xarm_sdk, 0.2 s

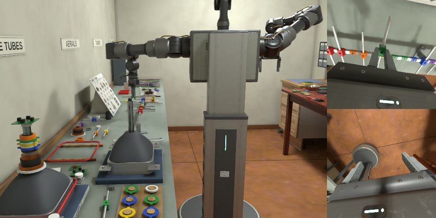R 398 -357 313, 0 -1 -100, 11 -99 1, 110. L 387 558 145, 0 0 -100, 100 -1 0, 17. Base. Camera -1587 219 516, 97 6 -23, 6 -100 -2
right.set_servo_cartesian([397.8, -357.3, 313.1, 179.6, -0.1, 6.6])
right.set_gripper_position(850)
left.set_servo_cartesian([386.8, 557.9, 145.5, -179.8, -0.1, 89.3])
left.set_gripper_position(129)
base.move(0.0, 0.0, 0.0)

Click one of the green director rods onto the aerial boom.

right.set_servo_cartesian([397.8, -357.7, 312.7, 179.7, 0.0, 6.6])
left.set_servo_cartesian([432.5, 522.5, 139.6, -180.2, -0.2, 92.4])
left.set_gripper_position(0)
